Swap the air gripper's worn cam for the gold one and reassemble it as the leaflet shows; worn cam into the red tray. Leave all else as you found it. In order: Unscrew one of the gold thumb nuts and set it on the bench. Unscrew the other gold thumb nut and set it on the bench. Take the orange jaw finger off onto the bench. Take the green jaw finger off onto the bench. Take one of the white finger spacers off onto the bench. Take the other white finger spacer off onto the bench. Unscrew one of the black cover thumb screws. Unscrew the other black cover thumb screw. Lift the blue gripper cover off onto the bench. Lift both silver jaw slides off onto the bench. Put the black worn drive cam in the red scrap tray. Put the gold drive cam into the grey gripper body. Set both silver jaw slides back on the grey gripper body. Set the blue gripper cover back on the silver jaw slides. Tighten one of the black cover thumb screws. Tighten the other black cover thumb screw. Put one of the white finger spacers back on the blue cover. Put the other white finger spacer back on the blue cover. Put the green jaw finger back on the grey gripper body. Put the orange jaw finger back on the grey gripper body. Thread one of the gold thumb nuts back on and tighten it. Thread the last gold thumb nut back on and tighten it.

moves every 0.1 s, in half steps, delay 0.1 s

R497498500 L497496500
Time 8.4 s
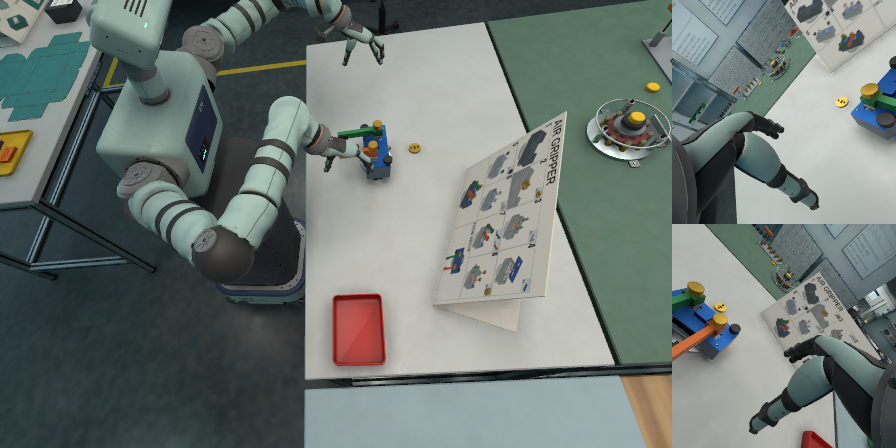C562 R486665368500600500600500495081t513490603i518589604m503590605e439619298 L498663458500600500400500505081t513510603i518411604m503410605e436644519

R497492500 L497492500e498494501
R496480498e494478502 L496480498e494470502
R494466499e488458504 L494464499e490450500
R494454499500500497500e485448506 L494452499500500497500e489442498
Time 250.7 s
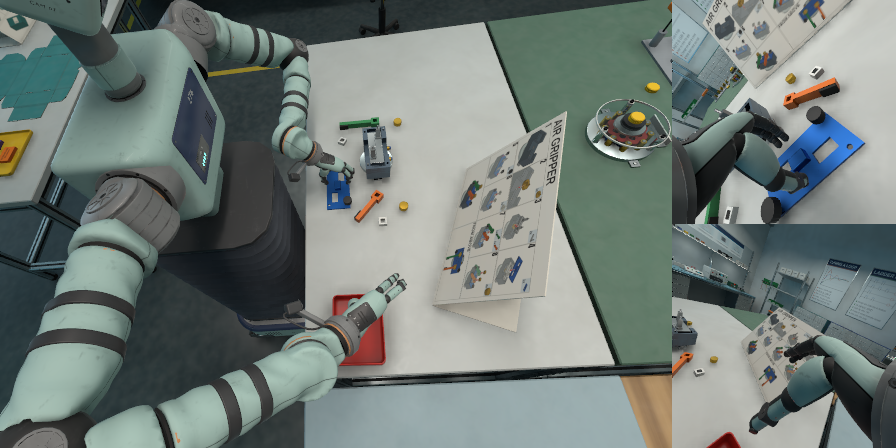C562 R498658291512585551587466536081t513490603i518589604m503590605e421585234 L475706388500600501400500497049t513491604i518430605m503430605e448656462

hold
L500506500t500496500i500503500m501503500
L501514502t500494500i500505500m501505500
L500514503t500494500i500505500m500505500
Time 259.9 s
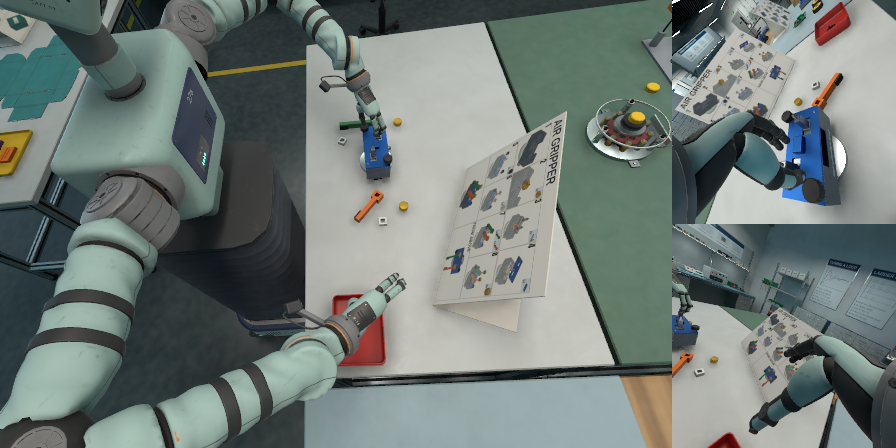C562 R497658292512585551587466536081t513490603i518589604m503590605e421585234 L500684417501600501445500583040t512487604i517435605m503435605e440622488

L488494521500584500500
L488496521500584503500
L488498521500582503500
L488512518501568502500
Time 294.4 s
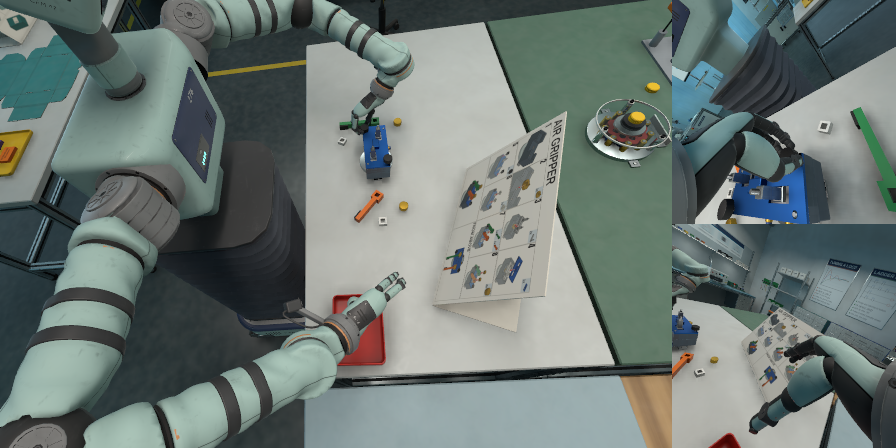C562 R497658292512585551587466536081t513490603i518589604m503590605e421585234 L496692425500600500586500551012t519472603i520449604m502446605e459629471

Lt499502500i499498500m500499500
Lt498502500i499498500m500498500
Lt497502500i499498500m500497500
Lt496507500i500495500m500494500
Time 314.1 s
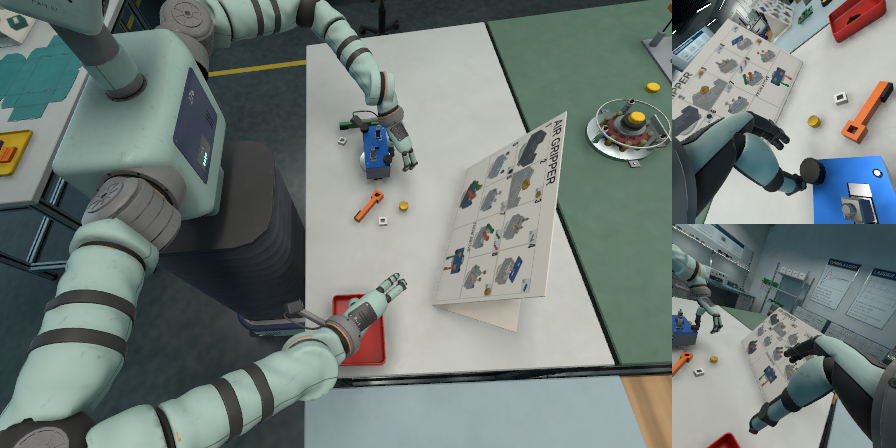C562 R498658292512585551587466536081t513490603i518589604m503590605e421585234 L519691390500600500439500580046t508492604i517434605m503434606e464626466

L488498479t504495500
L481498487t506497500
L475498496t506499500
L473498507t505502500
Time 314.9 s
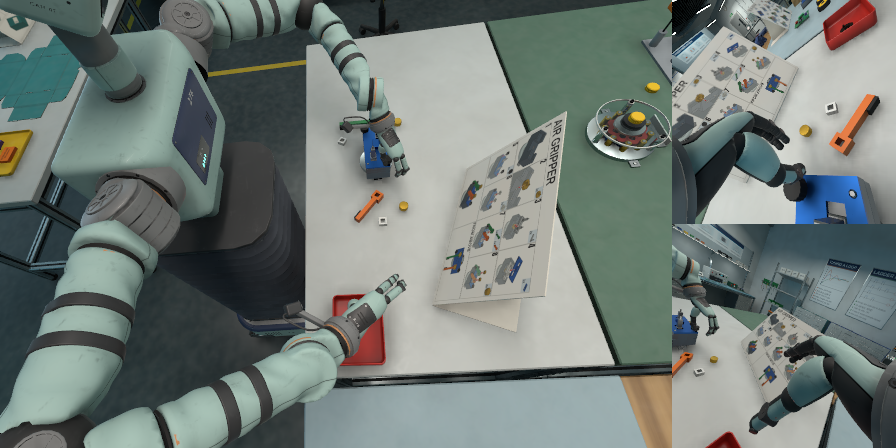C562 R497658291512585551587466536081t513490603i518589604m503590605e421585234 L513691387500600500439500580035t517482604i517434605m503434606e463627467

L505498528t495508501
L500500527t493507500
L490500524t492503500
L489498515t496499499
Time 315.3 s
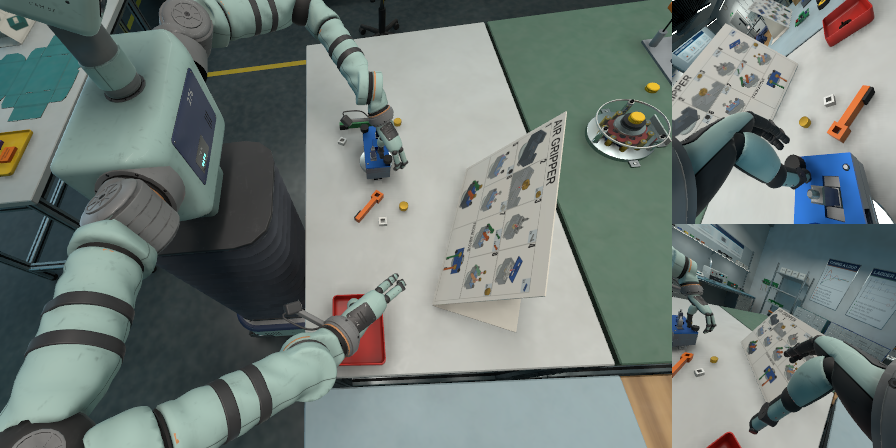C562 R497658291512585551587466536081t513490603i518589604m503590605e421585234 L512691392500600500439500579044t515490605i517434605m503434606e461626470

Lt500497500
Lt501496500
hold
hold
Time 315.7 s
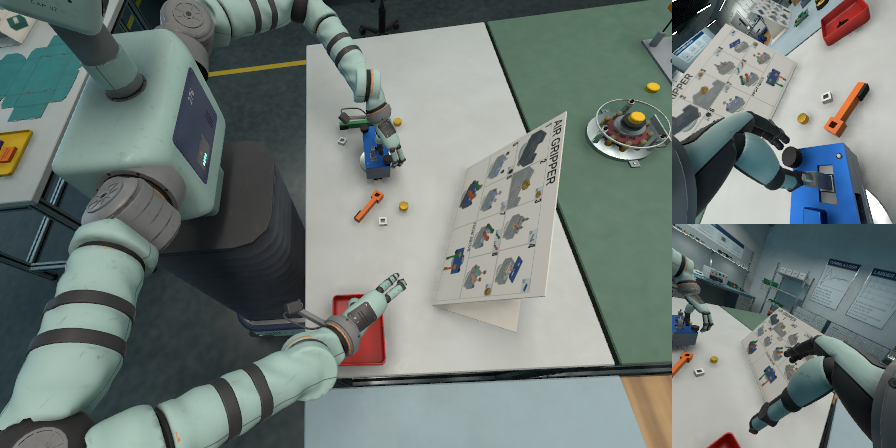C562 R498658291512585551587466536081t513490603i518589604m503590605e421585234 L511691394500600500439500579042t512488605i517434605m503434606e460626472

L506498491
L514496485
L519496492
L520496498
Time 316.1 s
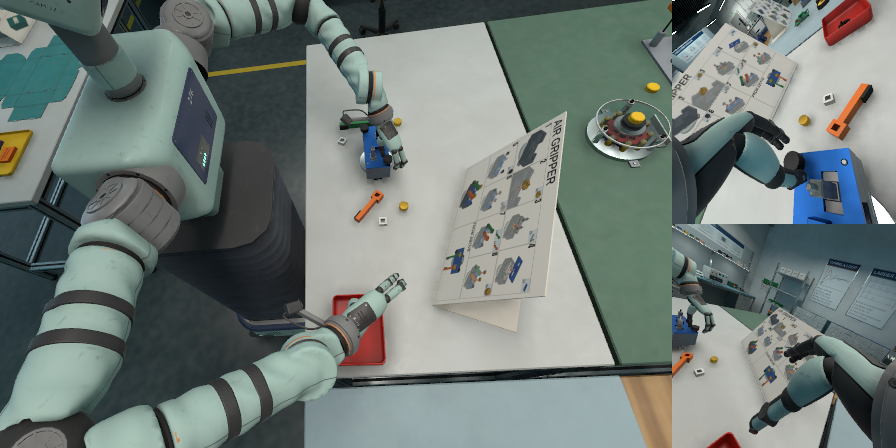C562 R498658291512585551587466536081t513490603i518589604m503590605e421585234 L513691392500600500439500580042t513489605i517434605m503434606e461626470

L521496495
L521496488t499493499
L516496481t500491499
L509496474t502489499
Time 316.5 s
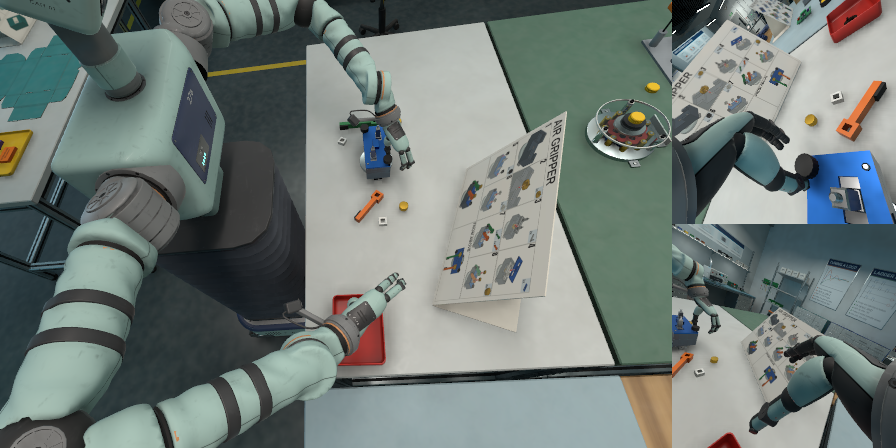C562 R497658292512585551587466536081t513490603i518589604m503590605e421585234 L518691391500600500439500579047t511494605i517434605m503434606e463626467

L498496472t504490499
L485496476t505492500
L478496483t505496500
L477496495t503499501
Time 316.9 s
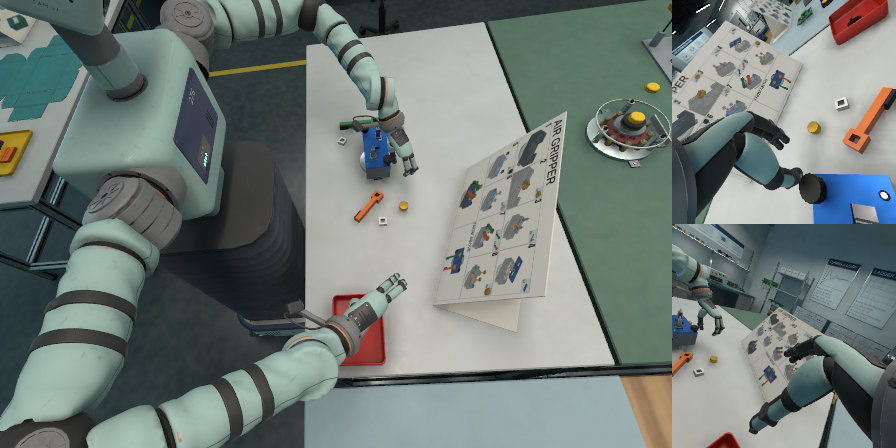C562 R498658291512585551587466536081t513490603i518589604m503590605e421585234 L518691386500600500440500580036t512483603i517434605m503434606e465627464

L476498507t500504501
L479498515t499505501
L482500520t498506500
L489500525t498508500
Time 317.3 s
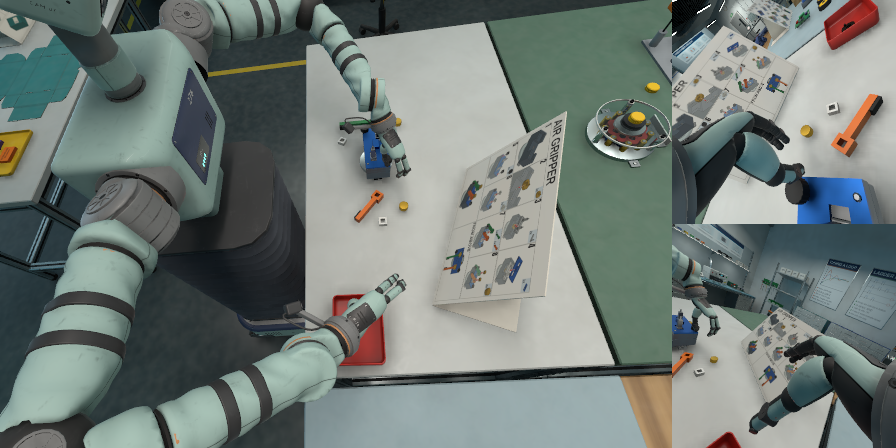C562 R497658291512585551587466536081t513490603i518589604m503590605e421585234 L513691386500600500439500580034t515480604i517434605m503434606e464628466

L498500528t496510500
L508498529t495509500
L518498522t493507500
L523498511t492503500
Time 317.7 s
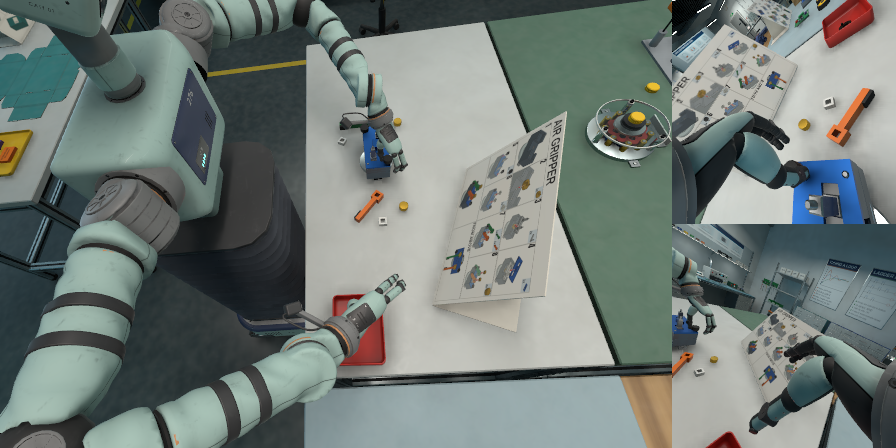C562 R497658291512585551587466536081t513490603i518589604m503590605e421585234 L513691391500600500439500579043t517489604i517434605m503434606e461627469

L523496498t494499500
L521496488t497497500
L513498481t500495500
L504496478t502495500
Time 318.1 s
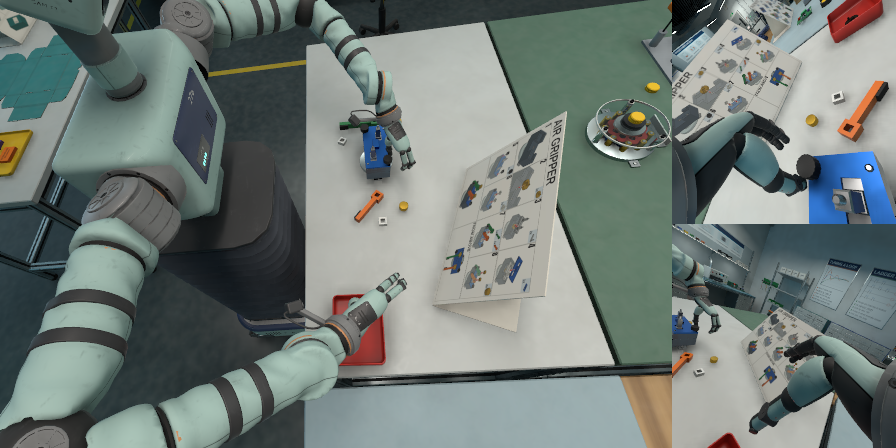C562 R498658292512585551587466536081t513490603i518589604m503590605e421585234 L518691391500600500439500579046t509492604i517434605m503434606e463626467

L495496479t504494501
L488496479t506494501
L481496484t508495501
L474498491t509498500e498498504
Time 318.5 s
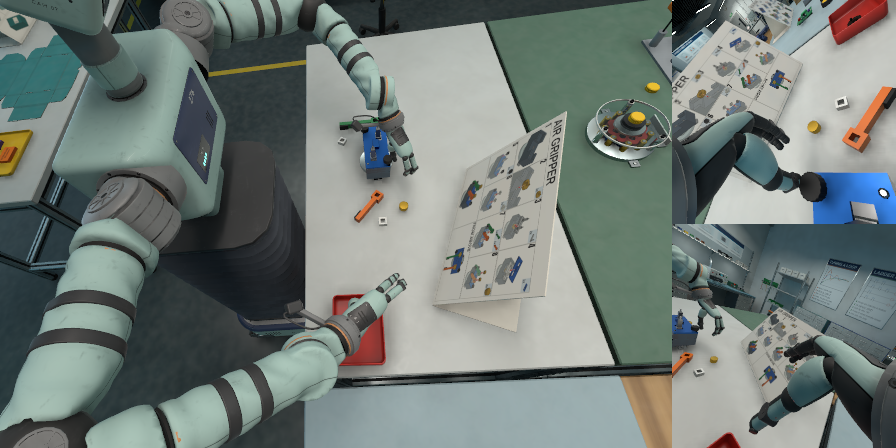C562 R498658292512585551587466536081t513490603i518589604m503590605e421585234 L518691386500600500440500580039t506486604i517434605m503434606e465627464

L471500504t508501500e494496512
L474498516t504503500
L483498522t502504500
L491498526t500504500
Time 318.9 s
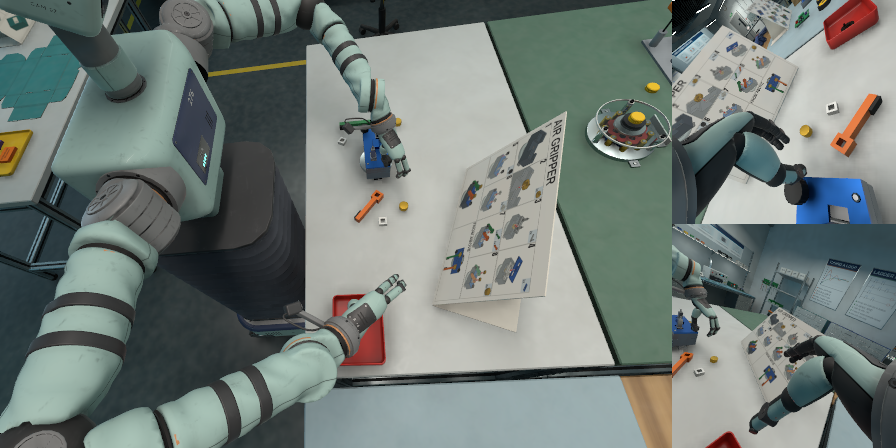C562 R497658291512585551587466536081t513490603i518589604m503590605e421585234 L513691386500600500439500580037t516483604i517434605m503434606e464627466

L499498526t497505500
L506498523t496504500
L516498516t493504500
L523498511t491501500
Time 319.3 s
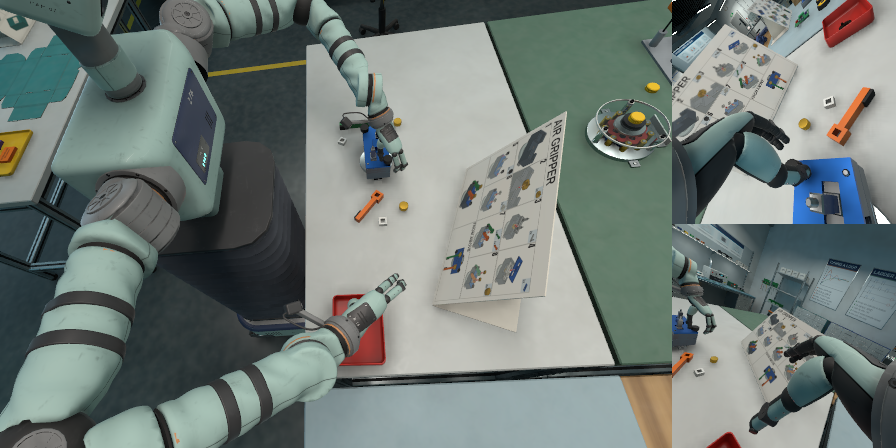C562 R497658291512585551587466536081t513490603i518589604m503590605e421585234 L513691391500600500439500579041t520488604i517434605m503434606e462626469

L526498501t490498500
L525498490t492494500
L516496481t495492500
L506496474t499492500
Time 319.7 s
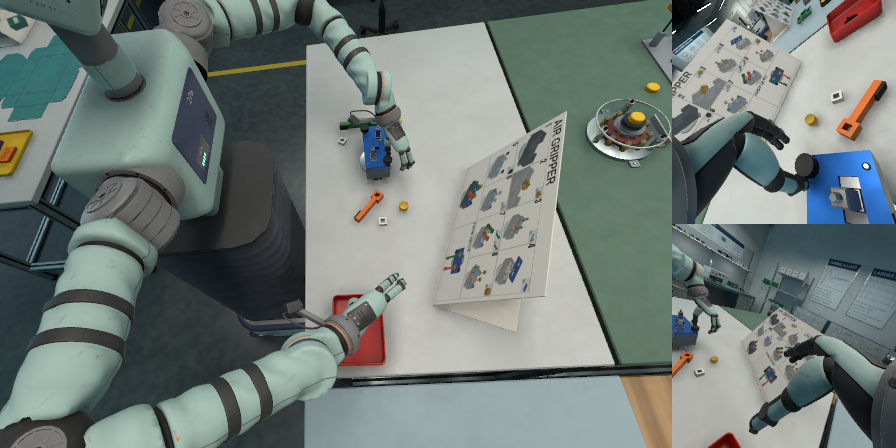C562 R498658292512585551587466536081t513490603i518589604m503590605e421585234 L518691391500600500439500579046t510493604i517434605m503434606e464626467

L497496475t502494500
L488496479t503495500
L479496488t504498500
L476498497t504500500
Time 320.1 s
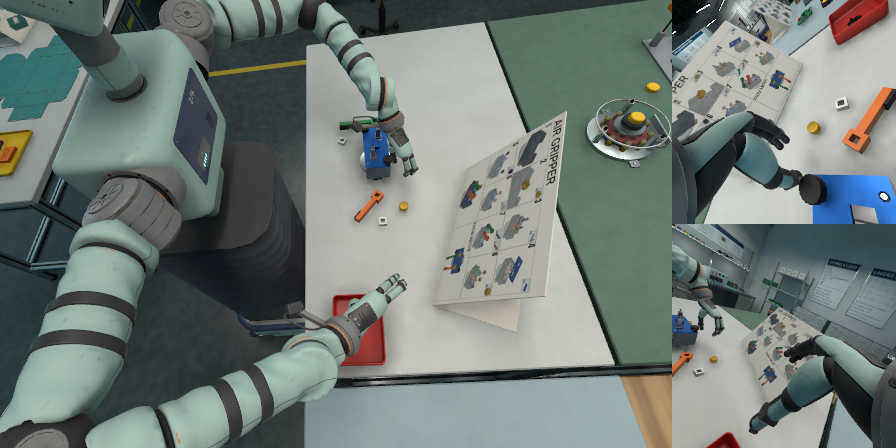C562 R498658291512585551587466536081t513490603i518589604m503590605e421585234 L518691386500600500439500580038t508484604i517434605m503434606e466626463

L475498506t504502500
L478498513t504505500
L482500520t503507501
L488500528t501509501
